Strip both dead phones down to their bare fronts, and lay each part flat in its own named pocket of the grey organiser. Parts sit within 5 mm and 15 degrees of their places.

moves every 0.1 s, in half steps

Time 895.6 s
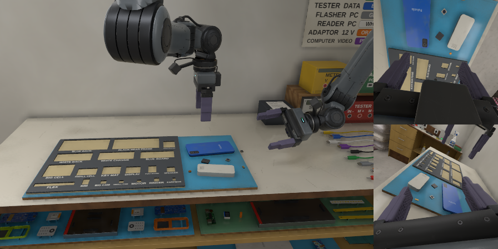C524 R561595452402510481478448583094e640508457 L513584455500600500510500401094e481517376

R566476508442510504500
R557480513449510502500
R550482515456510501500
R544486514465508500500
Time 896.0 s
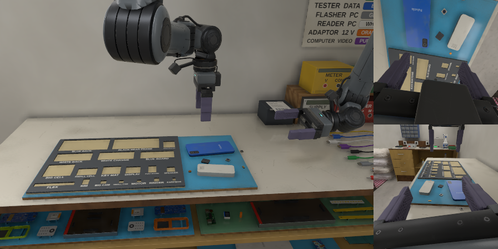C524 R574591455401502486486484598094e641506460 L513584455500600500510500401094e480516376

R535490510473506502500e508494508
R520492509482504501500e507496505
R511494505489502500500e503498503
R506498502496502500500e499500502
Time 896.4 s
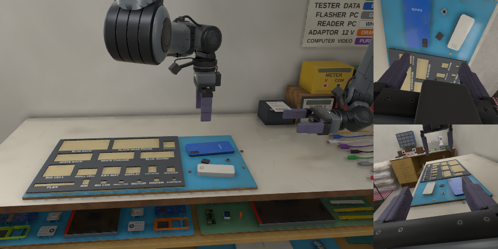C524 R580589457401500490490500599094e642506461 L513584455500600500510500401094e481516376

hold
hold
hold
hold
R500510500e500508500 L500510500e500510500
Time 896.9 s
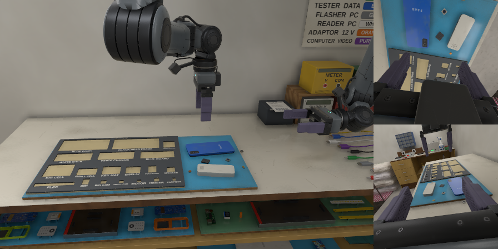C524 R580589457400500490490500600094e642506461 L513584455500600500510500401094e480516376

R500524500e500524500 L500526500e500526500
R499536502e502538501 L500536500e503538499
R499538502e503538499 L501536498e503540497
R500530500e503530499 L501530498e503532499
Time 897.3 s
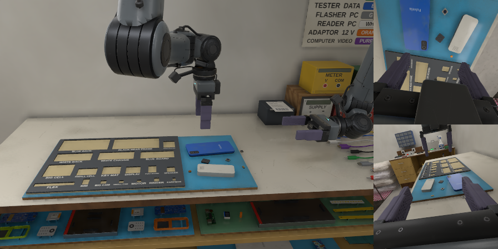C524 R580596457400500490490500600094e642513462 L513591454500600499510499401094e480523376

R501514498e503514499 L500514500e500516500
hold
hold
hold
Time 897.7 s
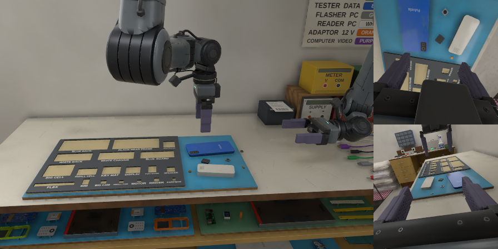C524 R580598457400500490490500600094e642514461 L513593454500600500510500401094e481525376

hold
L506508501500506500500
L515518500500512500500
L528530501500520500500
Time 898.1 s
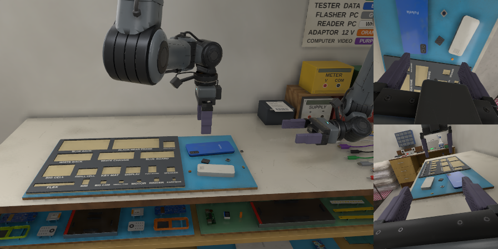C524 R580598457400500490490500600094e642514461 L514595454500600500506500400094e478525378

L539542499500530500460
L545550497500536500460
L546552498501536498460
L548552499501536498500
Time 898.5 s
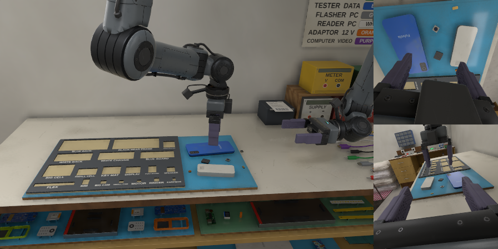C524 R580598457400500490490500600094e642514461 L523605454500600500481500402080e471526390

L549552497501538498460
L546550498501536498460
L540546498500532500465
L531532498500524500500
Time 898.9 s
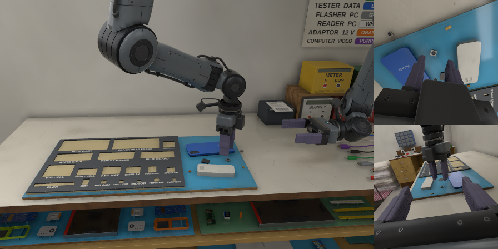C524 R580598457400500490490500600094e642514461 L533616454499600500455500410033e471526404

L520520500501516498500
L509510499
hold
hold
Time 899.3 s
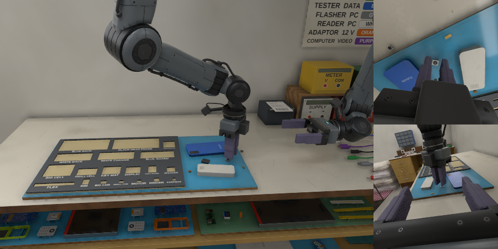C524 R580598457400500490490500600094e642514461 L536619454500600500449500414019e472525407

hold
L498510499500502500500
L498520499
L497520501
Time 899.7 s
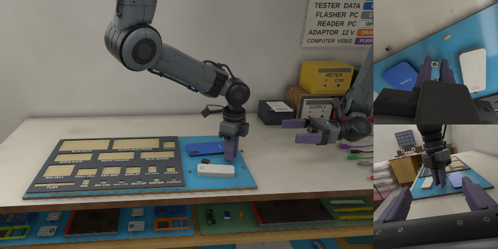C524 R580598457400500490490500600094e642514461 L535621453500600500449500414019e472525408

L499516502
L500510500
L500506500
hold
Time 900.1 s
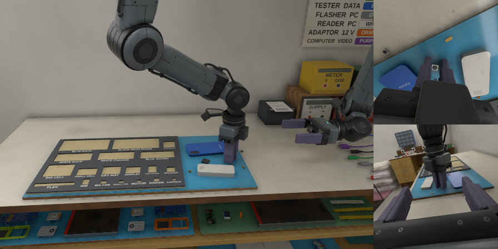C524 R580598457400500490490500600094e642514461 L535624454500600500448500414019e473525409

hold
L500500500500500500491
hold
hold
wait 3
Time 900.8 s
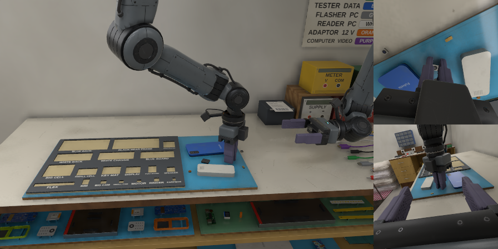C524 R580598457400500490490500600094e642514461 L535624454500600500448500414012e473525409

hold
L500500500500500500497
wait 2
L500494500
L500486500
L498480499
L494476498
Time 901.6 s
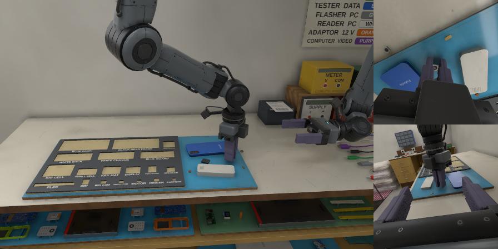C524 R580598457400500490490500600094e642514461 L535621454500600500449500414012e472525408

L480482491499496502500
L459492485500492500500
L431498473500486500500
L410500466500482500500
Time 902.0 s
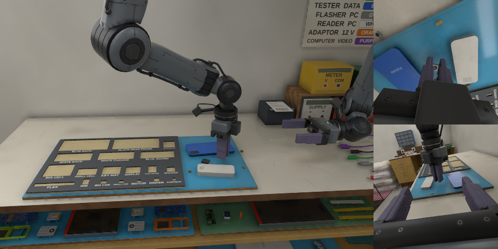C524 R580598457400500490490500600094e642514461 L526619450500600500454500411012e465524401

L400502464500480500500
L398502463500480500500
L397502461498480499500
L396502462500478500500
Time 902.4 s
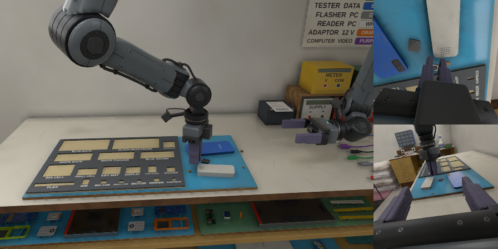C524 R580598457400500490490500600094e642514461 L504619442500600500468500405012e450519389

L396502462500478500500
L397500461500480500500
L398500463500480500500
L398502463500480500500
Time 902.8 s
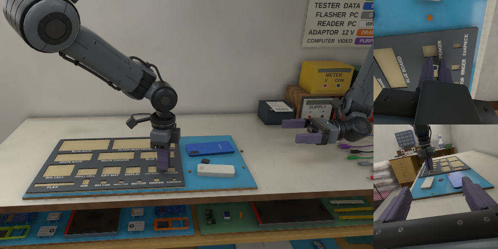C524 R580598457400500490490500600094e642514461 L482619434500600500484500401012e439510379

L398502463500480500500
L398502463500478500500
L399502461500478500500
L403502463500480500500
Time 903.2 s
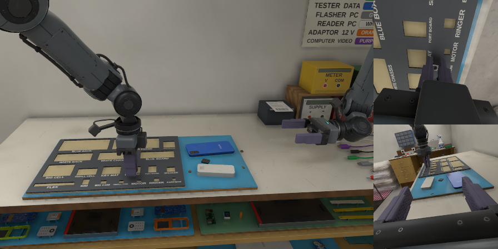C524 R580598457400500490490500600094e642514461 L462619426500600500498500400012e430501372

L417504469499484502500
L438508476500488500500
L466510488500492500500
L485510494
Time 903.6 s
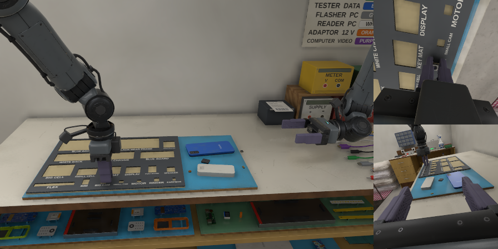C524 R580598457400500490490500600094e642514461 L445621420500600500510500400012e427496369

hold
hold
hold
L500504500
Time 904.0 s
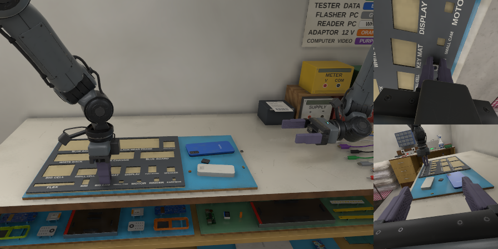C524 R580598457400500490490500600094e642514461 L445621420500600500510500401012e428496369

L500506500500500500506
L500504500
hold
hold
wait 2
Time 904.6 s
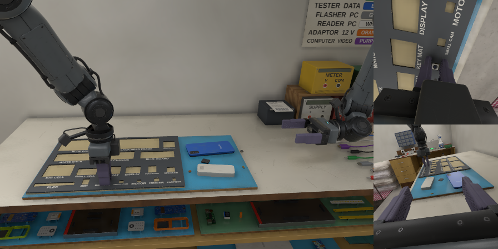C524 R580598457400500490490500600094e642514461 L445622420500600500510500401018e428497369

L504492502
L511482505
L532482518501500498500
L555490528500500496497
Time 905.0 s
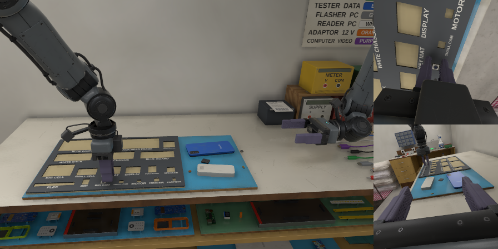C524 R580598457400500490490500600094e642514461 L448619421500600500510500401018e428497369

L580496541501500494500
L593498548501500494500
L596500550501500494500
L596500550501500494500
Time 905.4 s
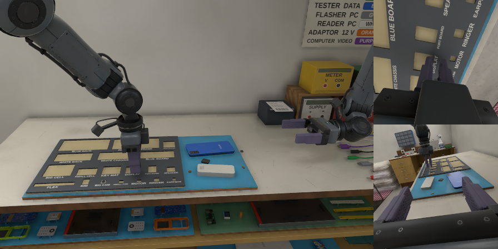C524 R580598457400500490490500600094e642514461 L467619431505600500510500401015e434505374

L596498550501500494500
L598498550501500494500
L598500550501500494500
L596500550501500494500
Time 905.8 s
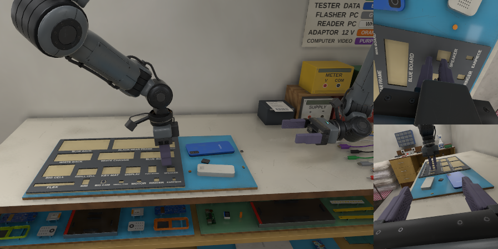C524 R580598457400500490490500600094e642514461 L488619442510600501510500401015e444514382

L596498550501500494500
L596498550501500494500
L598500550501500494500
L599500549501500492500
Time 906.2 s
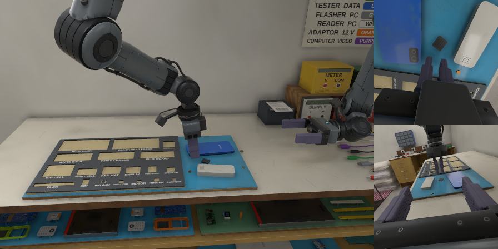C524 R580598457400500490490500600094e642514461 L510619453514599501510500400015e457522392

L596498550501500492500
L596498550501500494500
L598498550501500494500
L597498548501500494500
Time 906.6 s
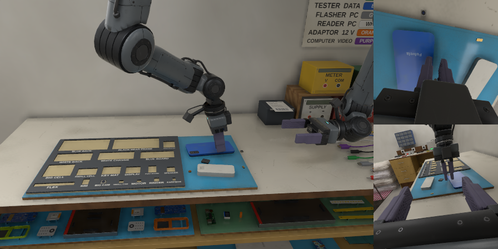C524 R580598457400500490490500600094e642514461 L529618463519598501510500400015e471525403

L591498547502500494500
L584498542502500494500
L563498531500500496500
L539498521
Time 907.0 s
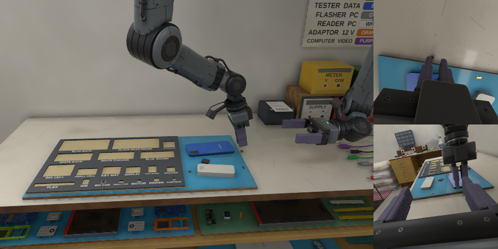C524 R580598457400500490490500600094e642514461 L549618473523597502510500400015e484525414

L518500510501500498500
hold
hold
hold
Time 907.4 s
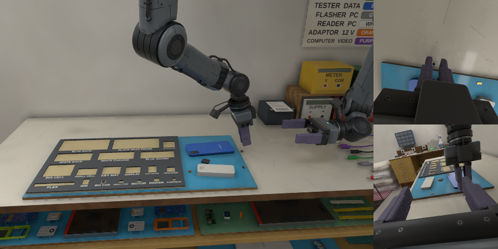C524 R580598457400500490490500600094e642514461 L551618474524597502510500400015e486525415

L499506502500494500500
L497516501500486500500
L497522501500482500500
L497526501500480500500
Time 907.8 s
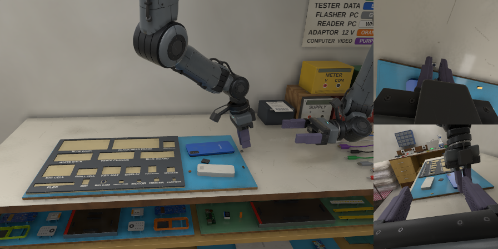C524 R580598457400500490490500600094e642514461 L551621474524597504518500402015e486525414

L499522502500486500500
L499516502
L497510501
L498506499
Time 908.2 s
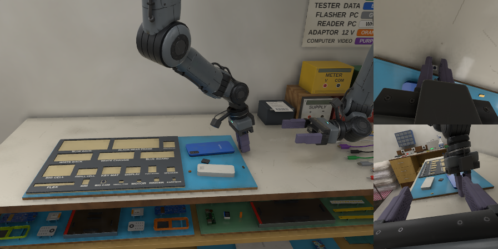C524 R580598457400500490490500600094e642514461 L551625475524597505524500403015e488525415

hold
hold
L499500502500500500494
hold
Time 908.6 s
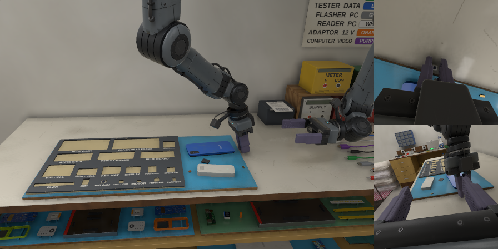C524 R580598457400500490490500600094e642514461 L551625475524597506524500403015e488525415

hold
hold
L503500499500500500497
hold
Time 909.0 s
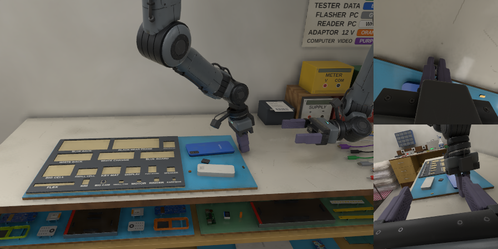C524 R580598457400500490490500600094e642514461 L551625475524597506524500403009e488525415

L500500500
hold
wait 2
L500494500
L500486500
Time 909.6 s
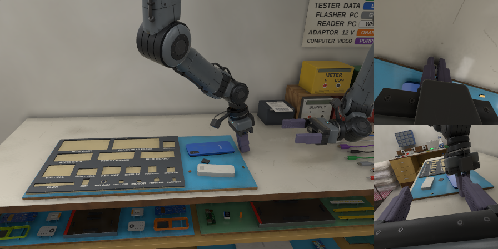C524 R580598457400500490490500600094e642514461 L551625475524597506524500403009e488525415

L500474500
L498466499
L491470496502500501500
L481482488
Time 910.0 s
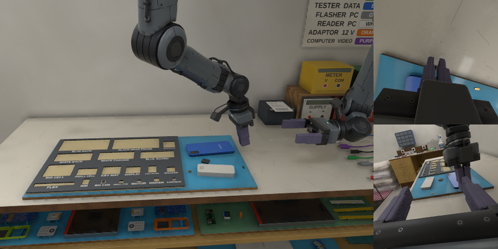C524 R580598457400500490490500600094e642514461 L550619475523597506524500403009e485526412

L455492472500502500500
L432498460500504500500
L411502449500504500500
L406502445498504499500
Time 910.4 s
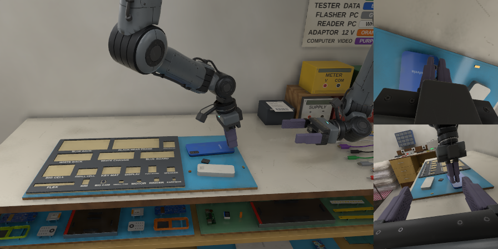C524 R580598457400500490490500600094e642514461 L536617466523597506522501402009e473526402

L402502443500504500500
L402502443500504500500
L402502443500506500500
L404502444
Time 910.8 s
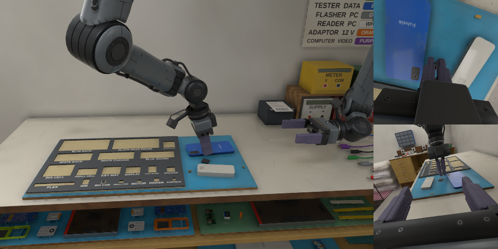C524 R580598457400500490490500600094e642514461 L518618455524597505520500402009e458522389

L404502444500504500500
L402502443498504499500
L402502445498504499500
L402502443500506500500
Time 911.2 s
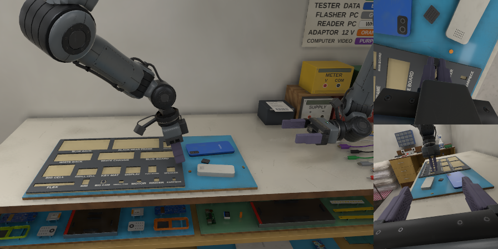C524 R580598457400500490490500600094e642514461 L493618442524597504516500401009e445514379

L403500441500506500500
L402500443500504500500
L403502446500504500500
L406504445500504500500
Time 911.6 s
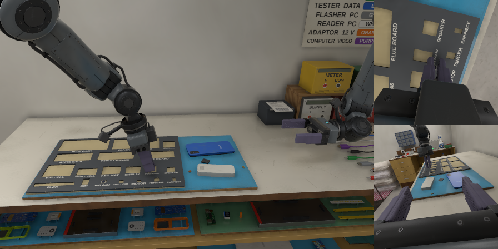C524 R580598457400500490490500600094e642514461 L472618429524597503512500401009e434504371

L420504453500504500500
L437508464
L465510481
L488510493
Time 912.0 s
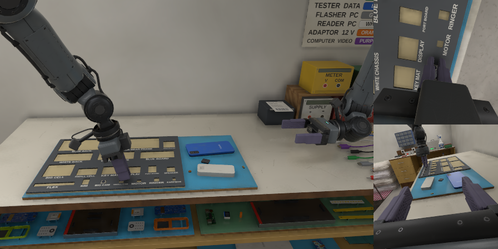C524 R580598457400500490490500600094e642514461 L458619421524597502510500401009e430498368

L499508497
hold
hold
hold
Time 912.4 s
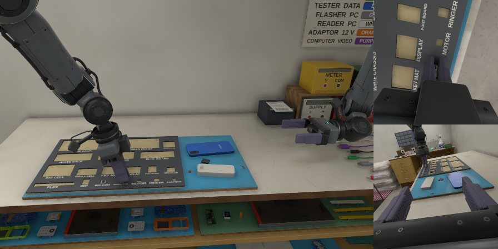C524 R580598457400500490490500600094e642514461 L458620421524597502510500401009e430499368

L498500499501502498500
hold
L497504501
L500506500500500500506
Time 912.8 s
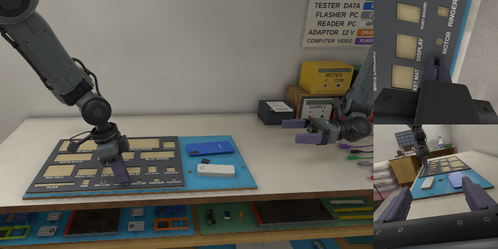C524 R580598457400500490490500600094e642514461 L458621421525597502509500400009e430499368

L500504500
hold
hold
hold
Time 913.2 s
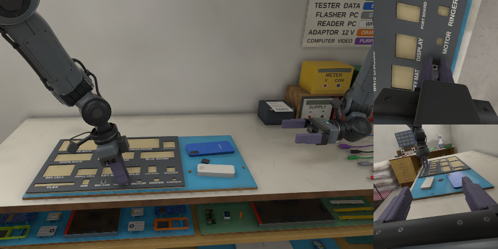C524 R580598457400500490490500600094e642514461 L457621421525597502509500400015e430499369

hold
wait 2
L504490502
L511482505500502500500
L531484515501506503500
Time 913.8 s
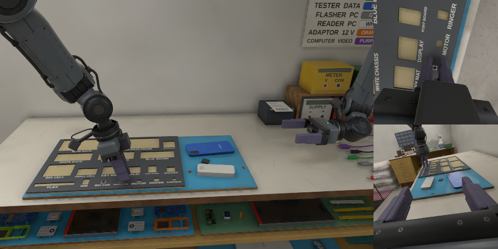C524 R580598457400500490490500600094e642514461 L459619421524597502508500400015e429498368

L554490527499510506512
L575496538501514509500
L587500546502518510500
L593502546502520512500
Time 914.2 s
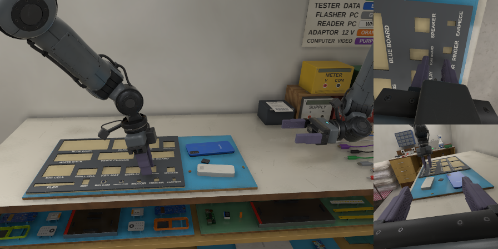C524 R580598457400500490490500600094e642514461 L476618430518598501496501400027e434504372

L593502548502518512500
L592502550502518512500
L591502547502518512500
L591500547502518512500
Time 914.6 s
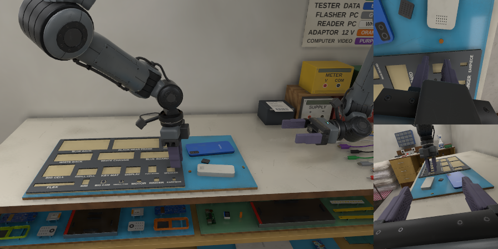C524 R580598457400500490490500600094e642514461 L496619441510600500482502402027e445515382

L592502545500520511500
L590502545500518511500
L580500541502516512500
L559500530501512507500
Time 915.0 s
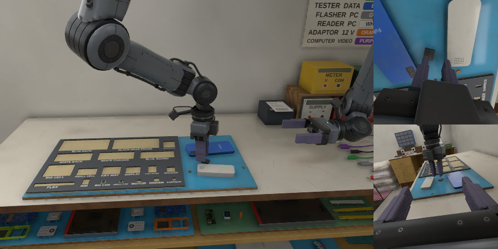C524 R580598457400500490490500600094e642514461 L515619450501600500469500405027e458522395

L537500520500508504500
L516500509
hold
hold
